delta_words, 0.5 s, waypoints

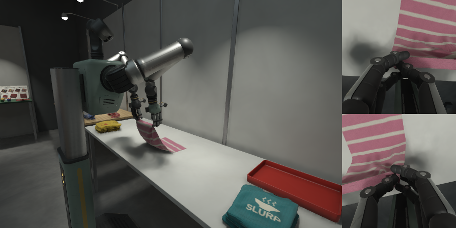R -93 308 1059, 13 99 11, 50 3 -87, 1, tips 0 -9 144, 23 -6 141, 0 9 148, -23 -3 144. L -248 309 1230, 13 99 12, 66 0 -75, 0, tips 0 3 142, 23 10 141, 0 -12 149, -23 11 141. Base. Camera 533, 0 22 98, 100 -1 0

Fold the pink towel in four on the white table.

R right 4 down 22 away 1 tipaway 4 cw 3 tipright 6 close 1t500520489i500499499m500483492r500494496 L right 17 down 22 away 13 tipaway 5 cw 4 tipright 6t500486491i500500500m500520491r500500500 B500500500
